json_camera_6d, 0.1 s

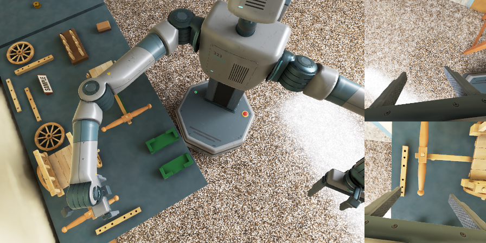R -288 293 946, 0 31 95, -45 -85 28, 128. L 521 282 871, -2 58 82, -90 -37 24, 100. Base. Camera 1136, 0 -31 -95
{"right": {"position": [-0.288, 0.293, 0.946], "rotation": [-0.894, 0.428, -0.135, -0.449, -0.850, 0.277], "gripper": 0.128}, "left": {"position": [0.521, 0.282, 0.871], "rotation": [-0.439, 0.728, -0.526, -0.898, -0.367, 0.241], "gripper": 0.100}, "base": [0.000, 0.000, 0.000]}

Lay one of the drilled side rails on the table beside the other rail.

{"right": {"position": [-0.288, 0.293, 0.945], "rotation": [-0.894, 0.427, -0.136, -0.448, -0.850, 0.277], "gripper": 0.128}, "left": {"position": [0.522, 0.282, 0.871], "rotation": [-0.439, 0.728, -0.527, -0.899, -0.367, 0.241], "gripper": 0.100}, "base": [0.041, 0.024, 0.003]}
